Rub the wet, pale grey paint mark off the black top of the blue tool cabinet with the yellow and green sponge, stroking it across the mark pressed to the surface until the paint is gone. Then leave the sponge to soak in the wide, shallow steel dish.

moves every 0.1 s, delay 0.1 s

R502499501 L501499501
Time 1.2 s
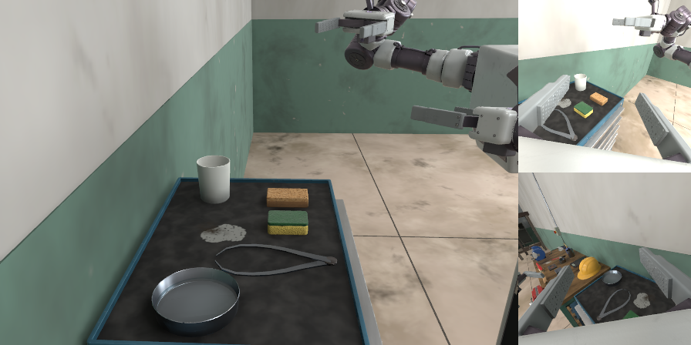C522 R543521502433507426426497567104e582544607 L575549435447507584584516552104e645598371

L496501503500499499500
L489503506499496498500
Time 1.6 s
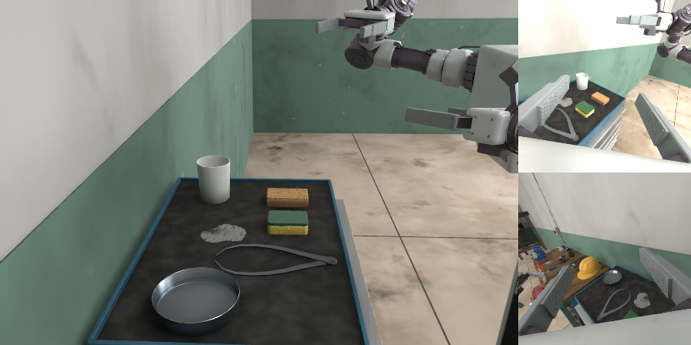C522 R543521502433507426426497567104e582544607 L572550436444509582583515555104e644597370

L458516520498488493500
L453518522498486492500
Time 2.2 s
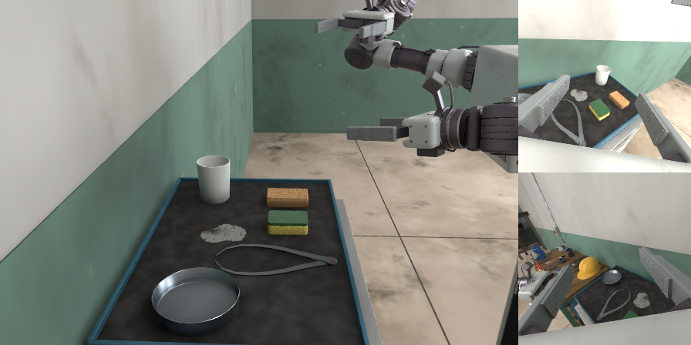C522 R542521502433507426426497567104e582544607 L547561448428521567569506572104e635582364

L479513512499491496500e479467496
L480513510499492496500e470490504
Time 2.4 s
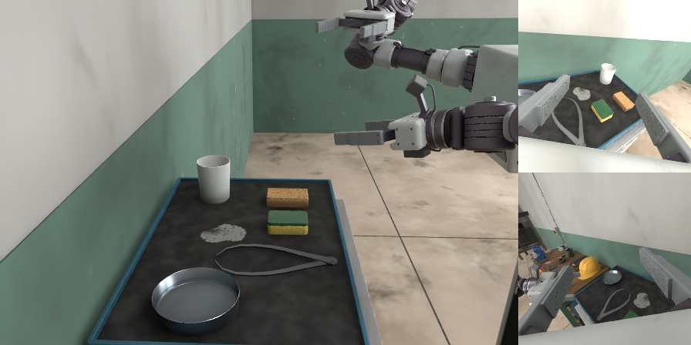C522 R543521502433507426426497567104e582544607 L542564451425524562565504576104e632572362

L481513511499493496500e461510511
R501499501 L481513513499493496500e454516518
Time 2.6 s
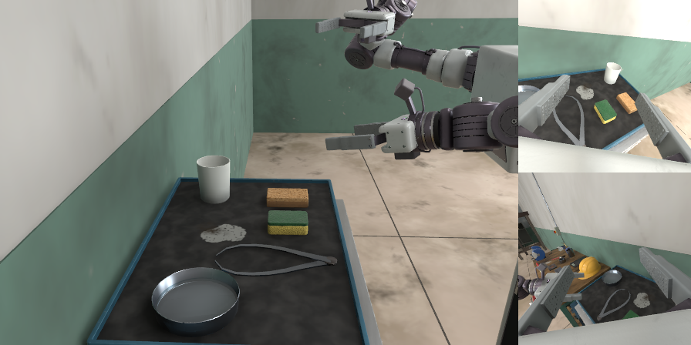C522 R543521502433507426426497567104e582544607 L538566452423526558560503580104e627569362

L476519518498490495500
L469527524498487493484
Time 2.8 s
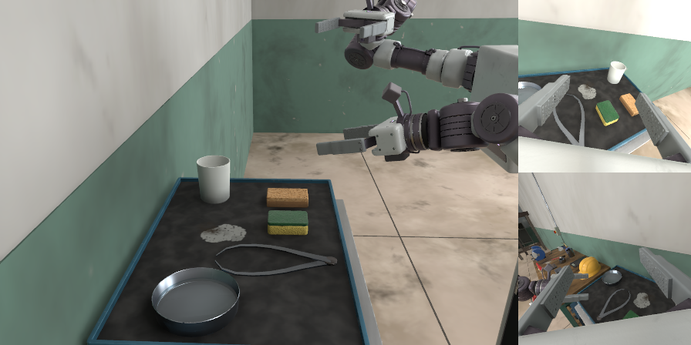C522 R543521502433507426426497567104e582544607 L534569455420529553556502583104e618572365

L467533529498486492500e429507544
L468537531497485491500e433492544
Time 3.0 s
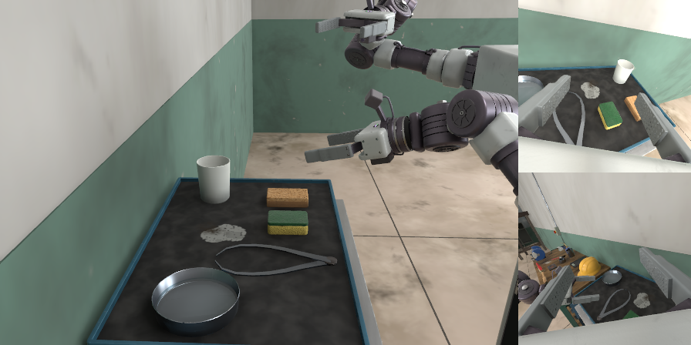C522 R543521502433507427426497567104e582544607 L527575460417533545548500588099e605576373

L473539529497485491500e441481546
L478541529497485491500e443475551
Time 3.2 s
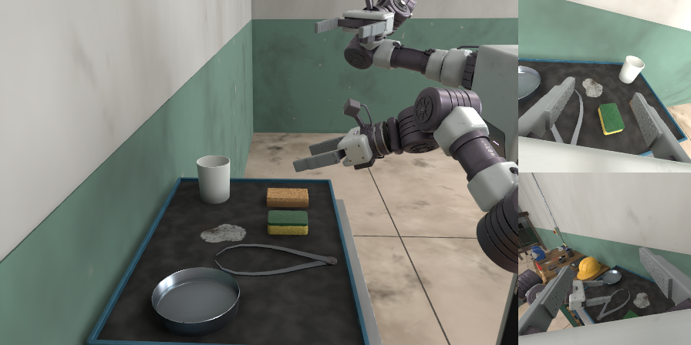C522 R542521503433507427426497567104e582544607 L520583466416539537539499592088e591575381

L484542527498486492500e450472552
L490539525498487493500e456463554
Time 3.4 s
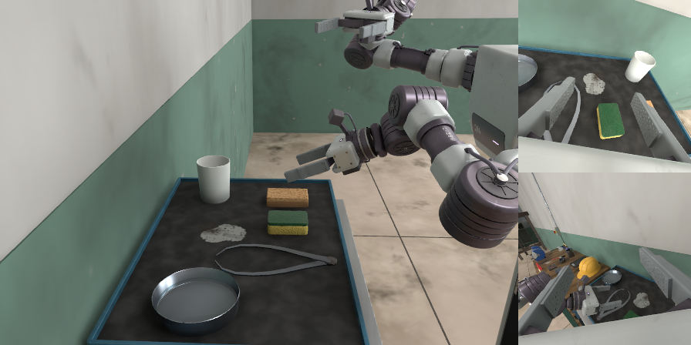C522 R543521503433507426426497567104e582544607 L516592472415545527530499595088e580570391

L494537523498488493500e462452557
L498537522498488493500e465442567
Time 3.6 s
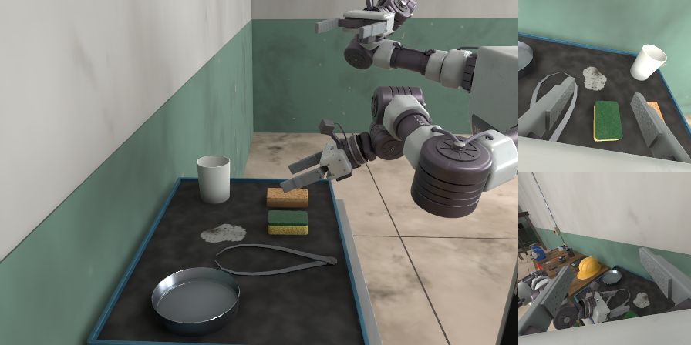C522 R542521503433507426426497567104e582544607 L513599476415549520522498598088e571564401

L500537518498488493500e473451570
L502530513498490494500e483469559
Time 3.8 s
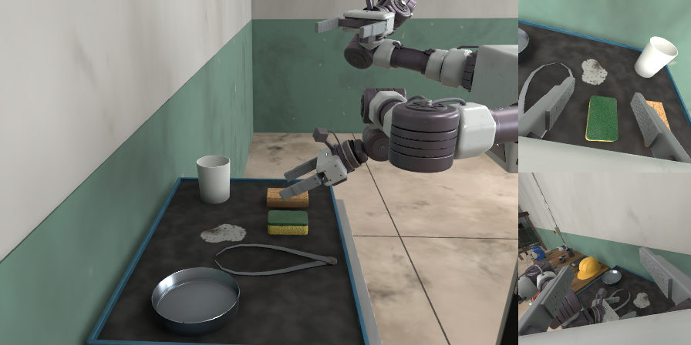C522 R543521503433507426426497567104e582544607 L512607481416552513514499599088e564552414

L504521508498493495500e491485541
L504510503
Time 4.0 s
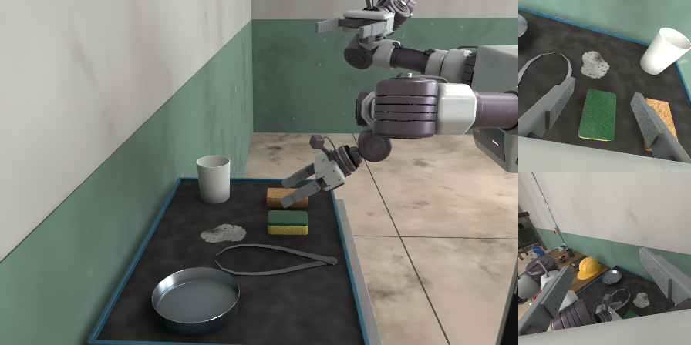C522 R543521503433507426426497567104e582544607 L512612484417556506508500600088e560545427

hold
hold
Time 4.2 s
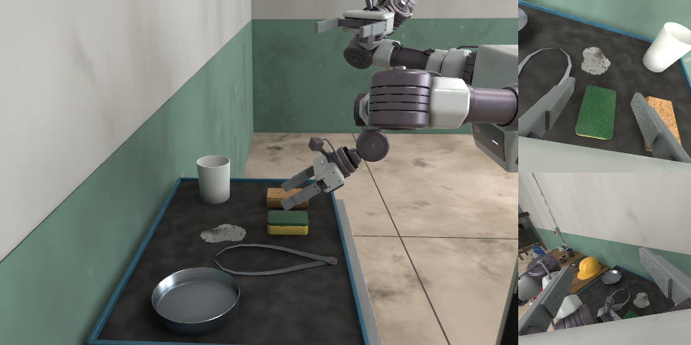C522 R543521503433507426426497567104e582544607 L513614484418557505506501600088e559543432

hold
hold
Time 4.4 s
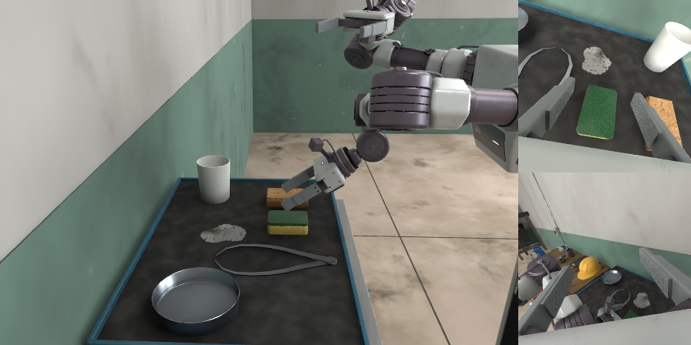C522 R543521503433507426426497567104e582544607 L513614484418557505506500600088e559543432

hold
hold
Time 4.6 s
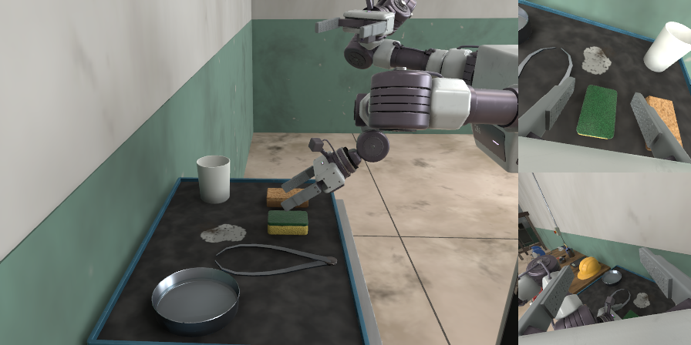C522 R543521503433507426426497567104e582544607 L513614484418557505506500600088e559543432

L504499500
Le500497502
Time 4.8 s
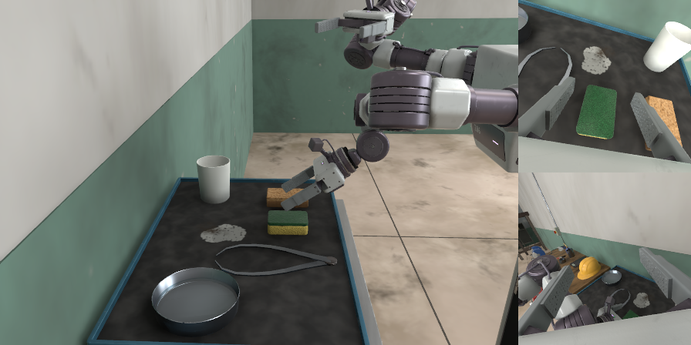C522 R543521503433507426426497567104e582544607 L513614484418557505506500600088e559543432

hold
L502498500
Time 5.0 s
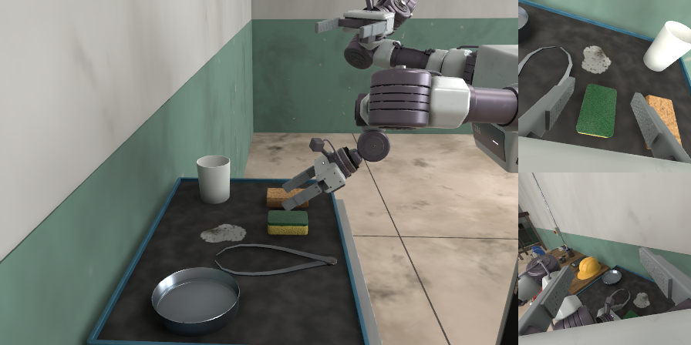C522 R543521503433507426426497567104e582544607 L513614484418557505506500600088e559543433

hold
hold
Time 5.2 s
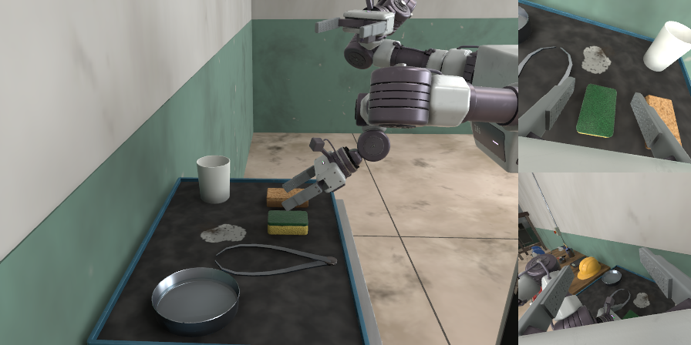C522 R543521503433507426426497567104e582544607 L513614484418557505506500600088e559542433

L504503500e500500501
L506509500e499498508
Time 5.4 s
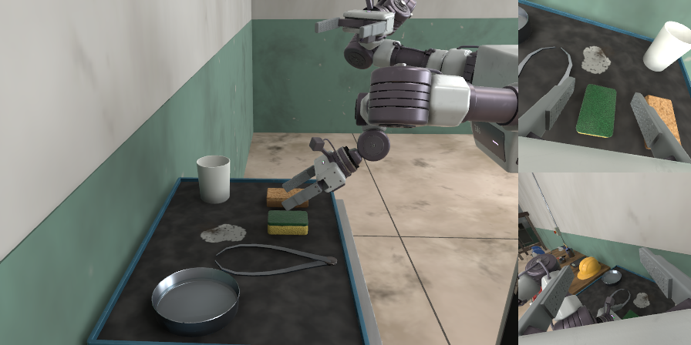C522 R543521503433507426426497567104e582544607 L513614484418557505506500600088e559542433

L506517501e498500513
L504523501e497504514
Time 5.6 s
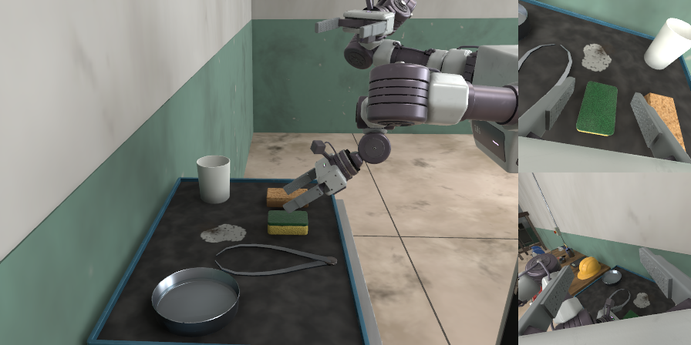C522 R543521503433507426426497567104e582544607 L514616484418557505506500600088e559541435

L501524501500499500500e498511508
L498521500e499513501
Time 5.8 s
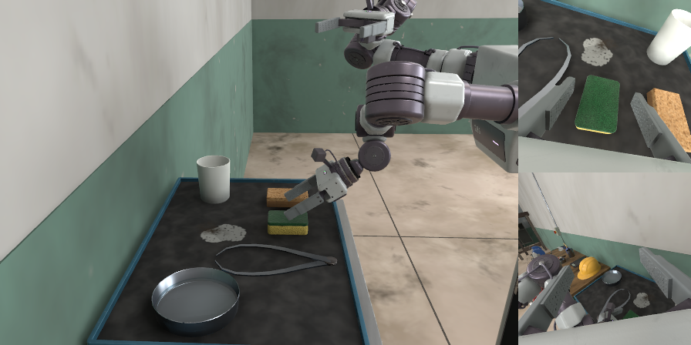C522 R543521503433507426426497567104e582544607 L514621485418557504506501600088e559542438

L497517499
L497513499
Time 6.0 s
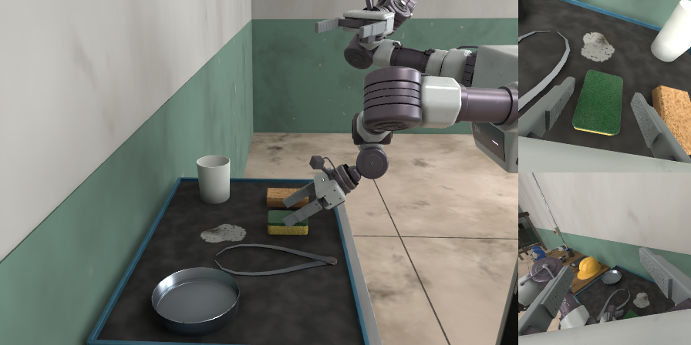C522 R543521503433507426426497567104e582544607 L513626485418557504505501600088e558544439

L499509499
hold
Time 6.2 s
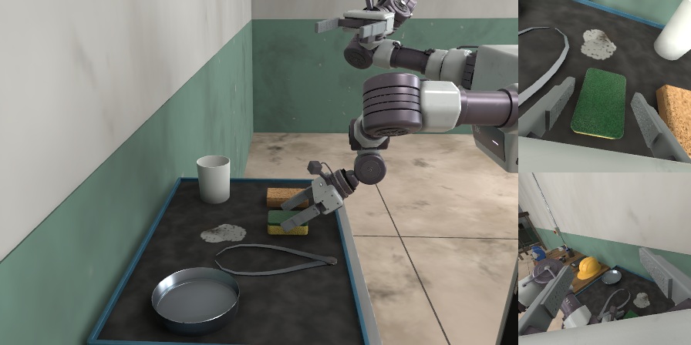C522 R543521503433507426426497567104e582544607 L513629485418557504505501600088e558546438

hold
L502499500500500500460
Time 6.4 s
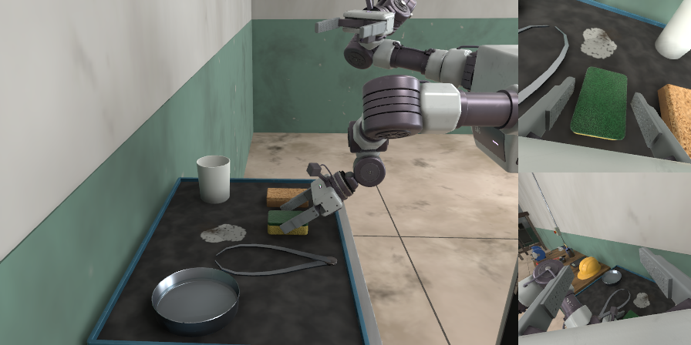C522 R543521503433507426426497567104e582544607 L512629485418557504505500600088e558547438

L502499500500500500460
L502499499500500500460
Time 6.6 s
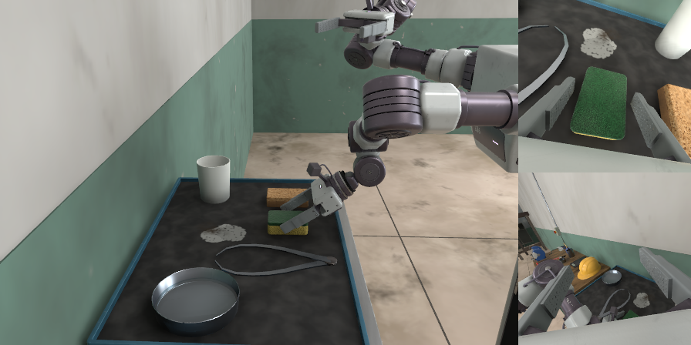C522 R543521503433507426426497567104e582544607 L512629485418557504505501600086e558547438

L502499499500500500463
hold
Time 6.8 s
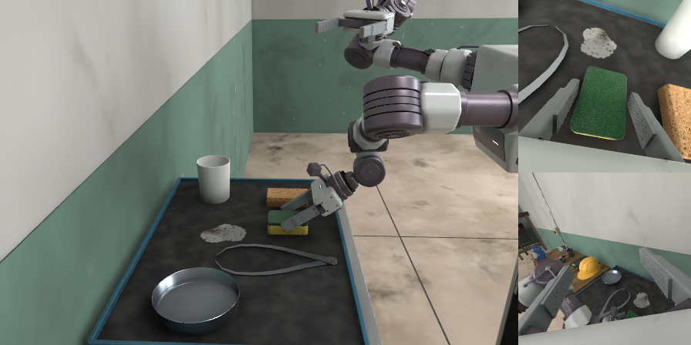C522 R543521503433507426426497567104e582544607 L512629485418557504505501600070e558547438

hold
hold
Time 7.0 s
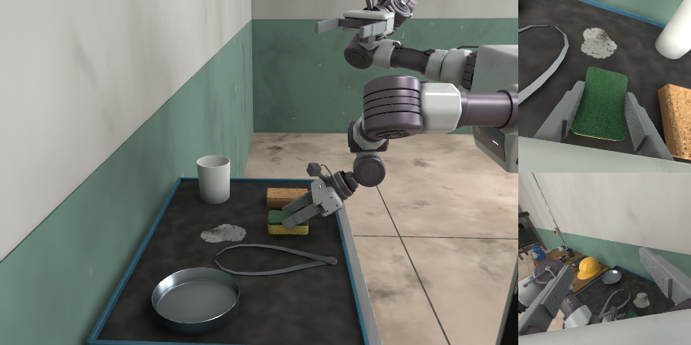C522 R543521503433507426426497567104e582544607 L512629485418557504505501600055e558547438

L502499500
hold
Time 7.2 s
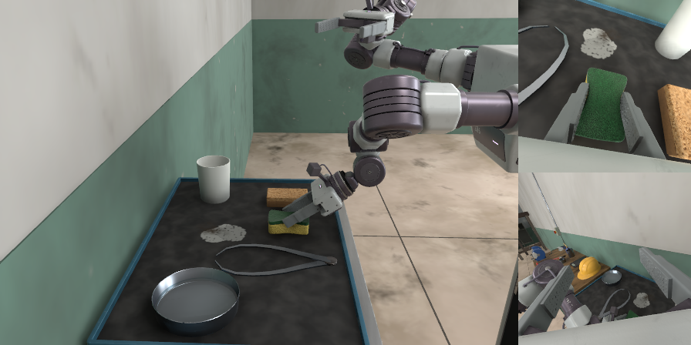C522 R543521503433507426426497567104e582544607 L512629485418557504505501600047e558547438

hold
hold
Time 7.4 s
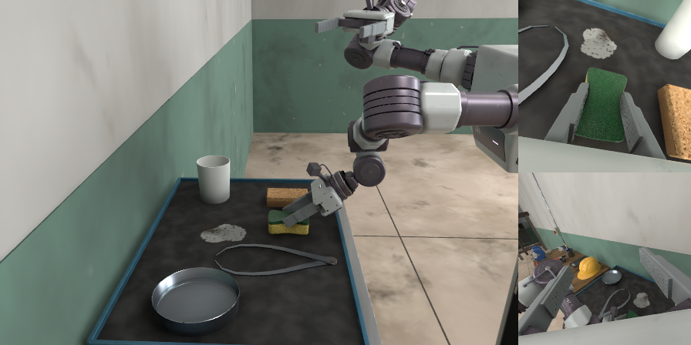C522 R543521503433507426426497567104e582544607 L512629485418557504505501600047e558547438

hold
hold
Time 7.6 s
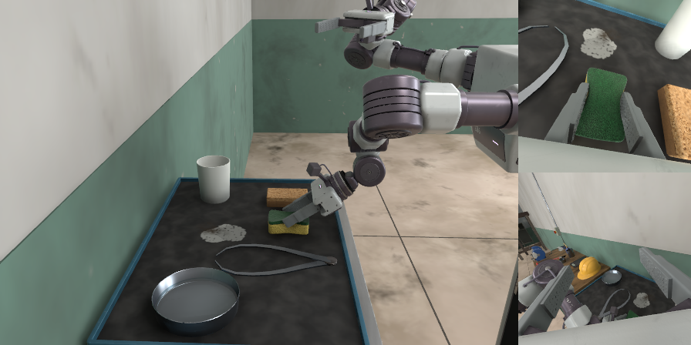C522 R543521503433507426426497567104e582544607 L512629485418557504505501600047e558547438

L503500499
hold
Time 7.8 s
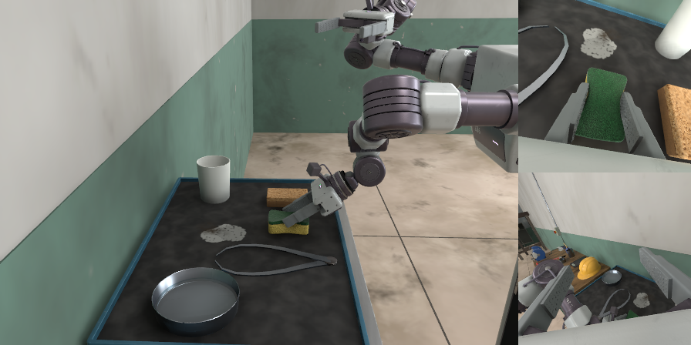C522 R543521503433507426426497567104e582544607 L512629485418557504505501600047e558547438

hold
L501498499
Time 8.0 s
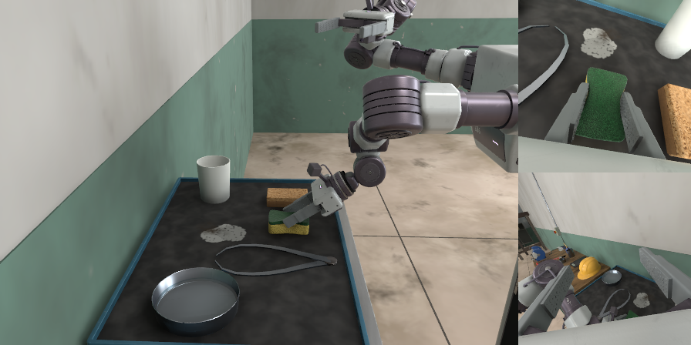C522 R543521503433507426426497567104e582544607 L512629485418557504505501600047e558548438

L499492499
L494484498501499500500
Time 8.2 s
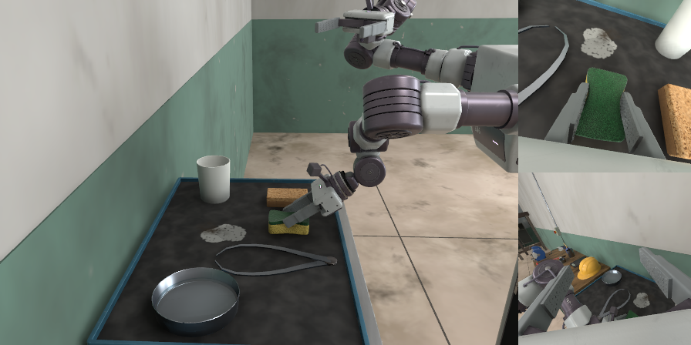C522 R543521503433507426426497567104e582544607 L512629485418557504505501600047e558547437

L484478495501498501500
L473478492500497500500
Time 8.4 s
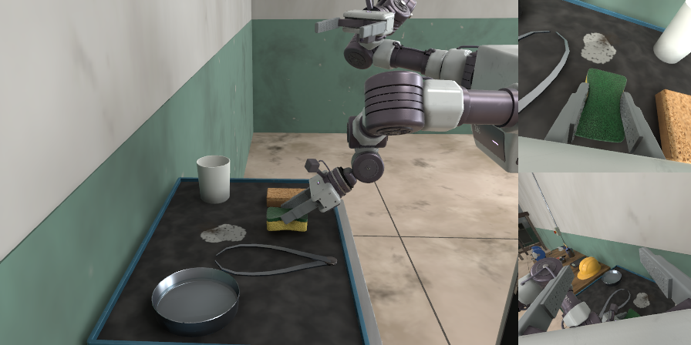C522 R543521503433507426426497567104e582544607 L510625484418557504504500600047e559545436

L462484489500496500500
L453492488500496500500e503495489
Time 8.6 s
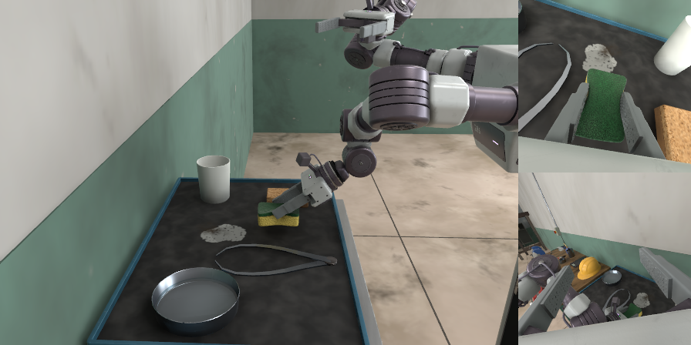C522 R543521503433507426426497567104e582544607 L504621483418557501502500600047e559543433

L449498486500496500500
L449500487500497500500
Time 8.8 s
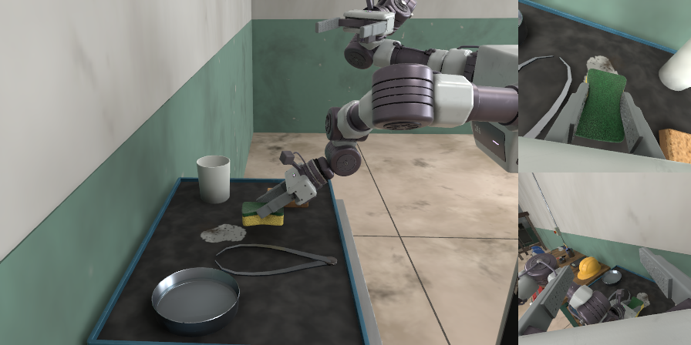C522 R543521503433507426426497567104e582544607 L494621480418557499499500600047e560542431

L457508488500497501500
L466517491
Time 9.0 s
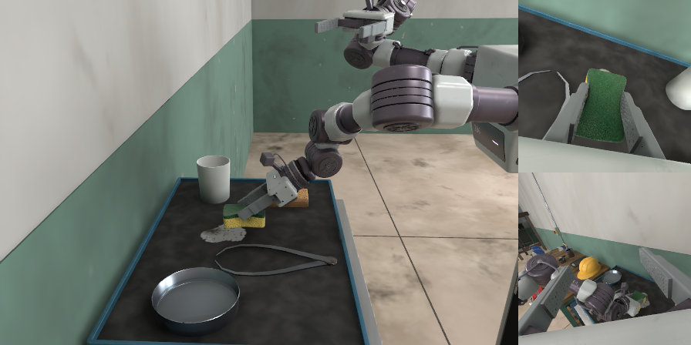C522 R542521503433507426426497567104e582544607 L483621478418557497496501600047e560542431

L479522494
L489520497
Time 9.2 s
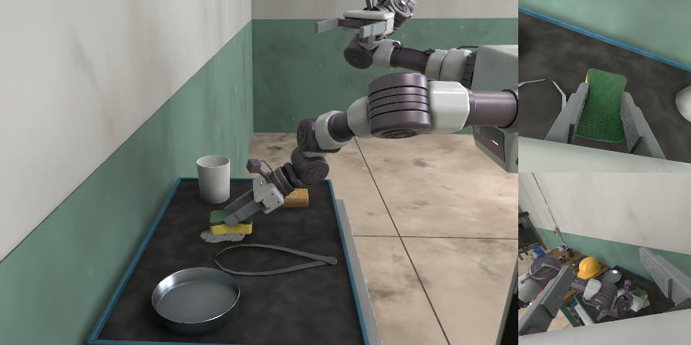C522 R543521503433507426426497567104e582544607 L477625476418557496495501600047e559545432

L497518499
L500515499
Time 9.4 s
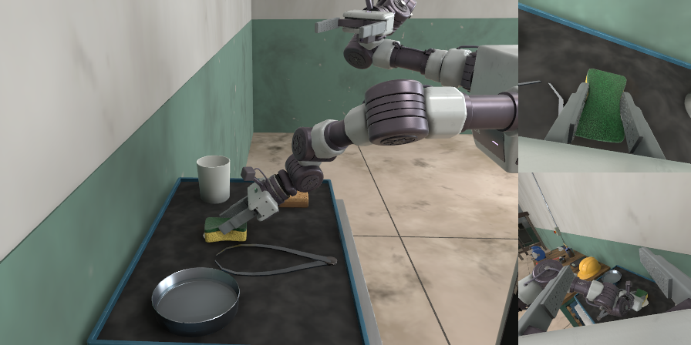C522 R542521503433507426426497567104e582543607 L475629476418557496495500600047e559548433

L502510499
L502507499500500499500
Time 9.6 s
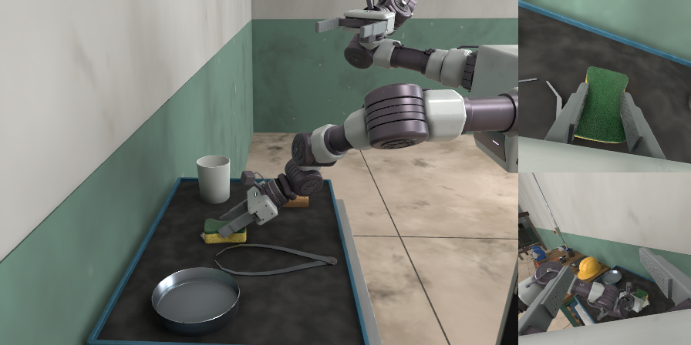C522 R543521503433507426426497567104e582543607 L475631475417556496495500600047e559550433

hold
hold
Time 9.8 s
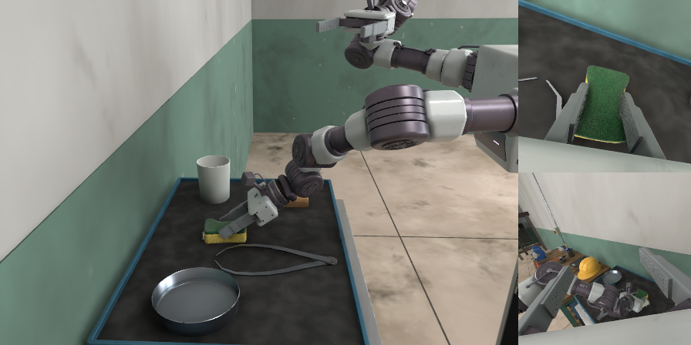C522 R543521503433507426426497567104e582544607 L475631476417556496495500600047e559551433

hold
hold
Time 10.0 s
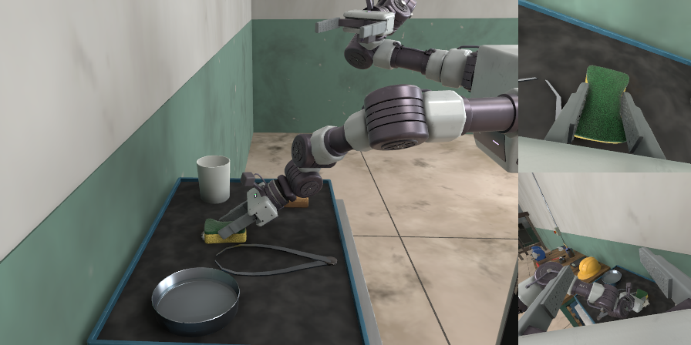C522 R543521503433507426426497567104e582544607 L475631476417556496495500600047e559551433

L494504499
L486505499e499514504
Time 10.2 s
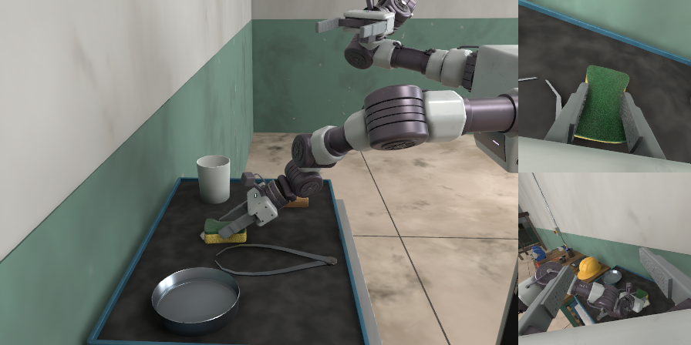C522 R543521503433507426426497567104e582544607 L474631476417556496495500600047e559551433

L485505499
L489505499
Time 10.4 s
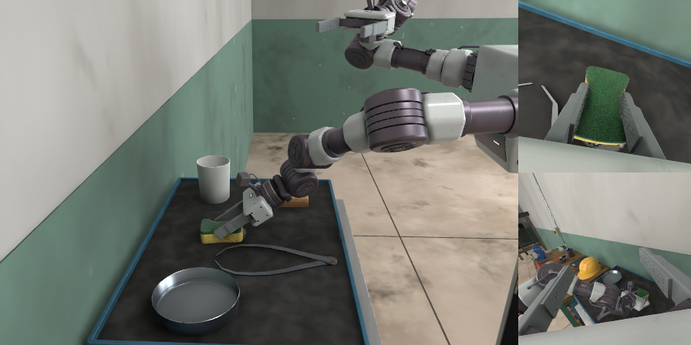C522 R543521503433507426426497567104e582544607 L471631476417556496495500600047e559552434

L494504500
hold
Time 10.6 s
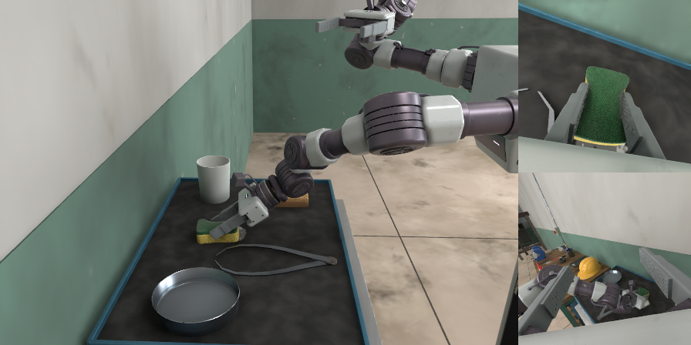C522 R543521503433507426426497567104e582544607 L469631476417556496495500600047e559554434

L503504499
L507504500
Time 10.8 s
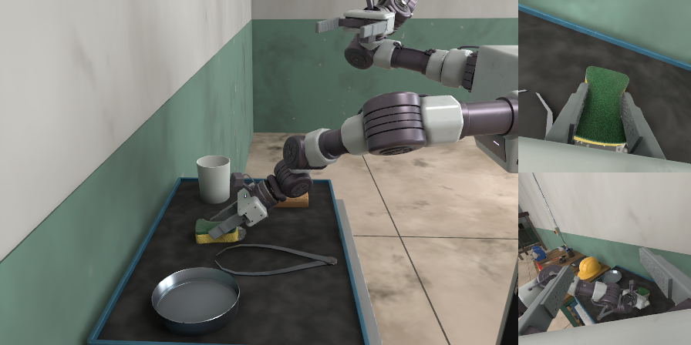C522 R543521503433507426426497567104e582544607 L469631476417556496495500600047e558554435

L514504500
L521504501
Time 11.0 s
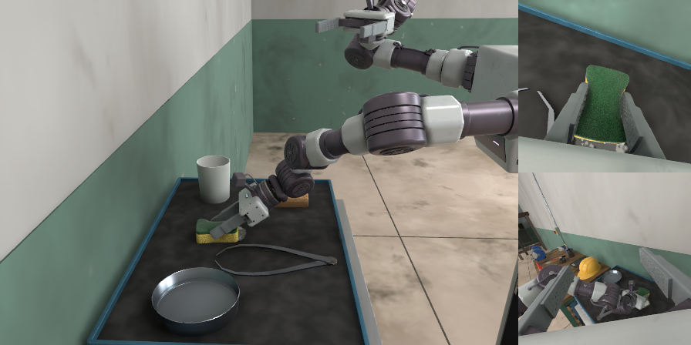C522 R543521503433507426426497567104e582544607 L470631476417556496495500600047e559554434

L527504502
L528504503
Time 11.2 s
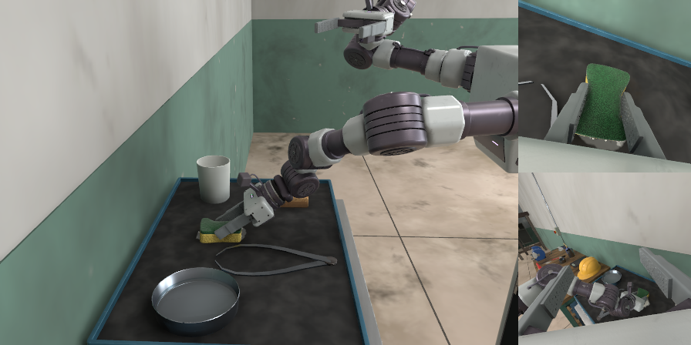C522 R542521503433507426426497567104e582544607 L474631476417556496495500600047e559554433

L524504503
L518504503
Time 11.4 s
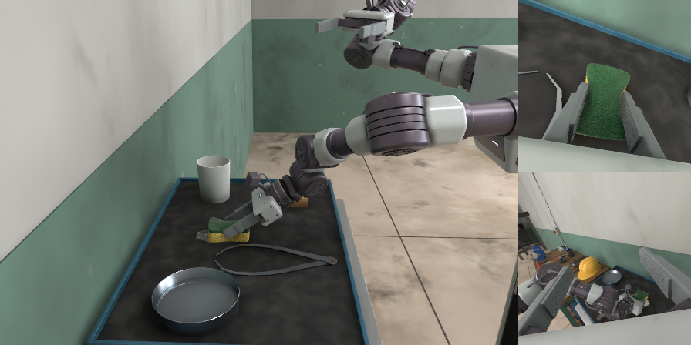C522 R543521503433507426426497567104e582544607 L478631477417556496495500600047e559553431

L511505504
L506505505
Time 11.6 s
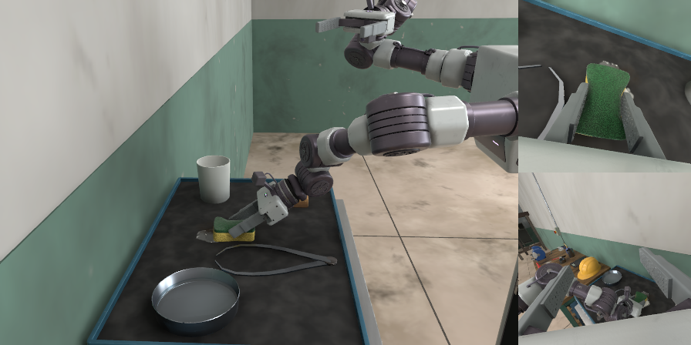C522 R543521503433507426426497567104e582544607 L481631477417556496495500600047e559553430

L501504506
L496504507
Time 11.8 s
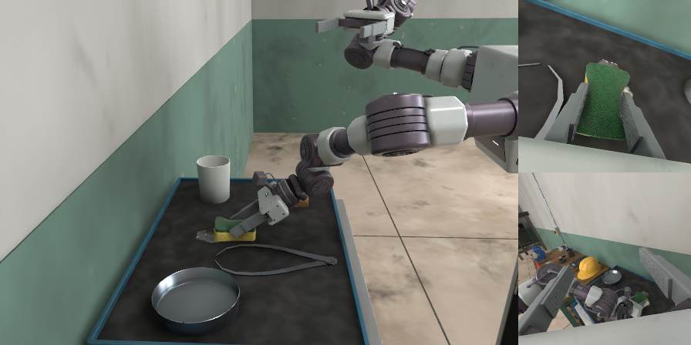C522 R543521503433507426426497567104e582544607 L481631478417556496495500600047e559553431

L488504508
L480504508
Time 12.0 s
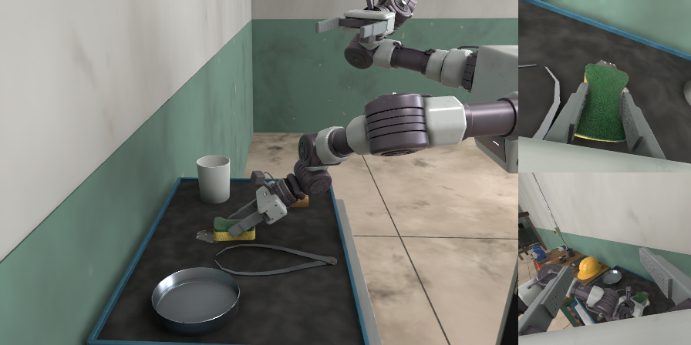C522 R543521502433507426426497567104e582544607 L479632479417556495495501600047e559554432

L475503507
L473503506
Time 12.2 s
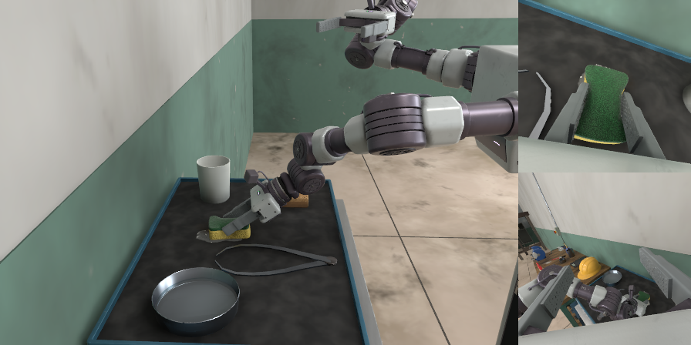C522 R543521503433507426426497567104e582544607 L475632480417556496495501600047e558555435

L478503505
L485503505
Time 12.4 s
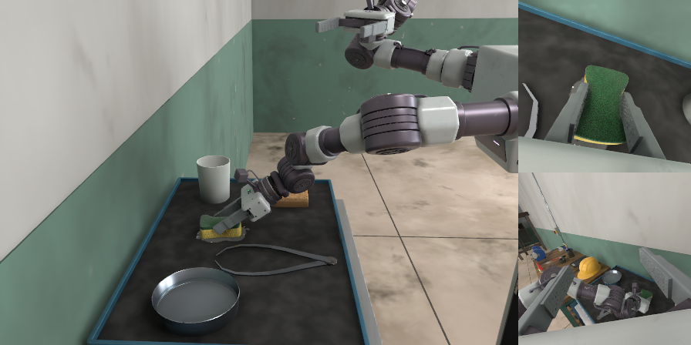C522 R543521503433507426426497567104e582544607 L469631482418556496495501600047e558556438

L493503505
L498504505
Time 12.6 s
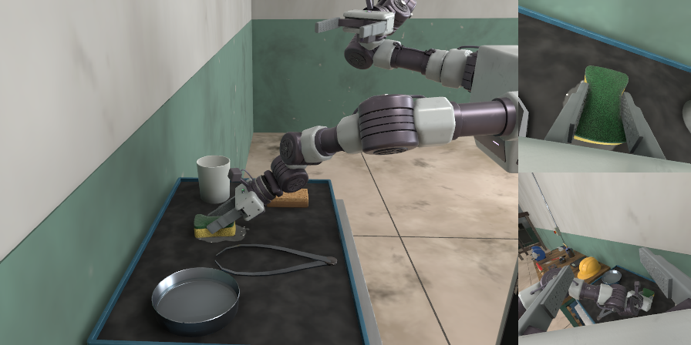C522 R543521503433507426426497567104e582544607 L467631483418556496495501600047e558556441

L504504505
L510504505
